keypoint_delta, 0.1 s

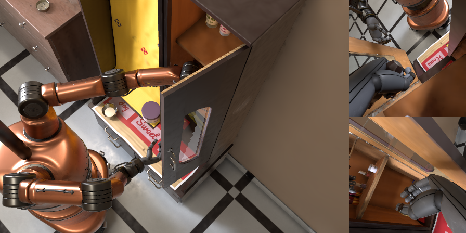R -27 1511 520, 28 -8 96, 86 46 -21, 13, tips 12 27 104, 18 52 105, 3 52 105, -11 53 103. L 94 1433 683, 34 86 37, 47 -50 73, 0, tips 28 -57 85, 19 -33 58, 5 -30 56, -5 -26 54. Camera 2425, 2 92 39, 100 -3 0

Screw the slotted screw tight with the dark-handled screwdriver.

R500500500t500500500i500500500m500500500r500500500 L501500498500501500500501501t498487488i500501493m500497494r500500498
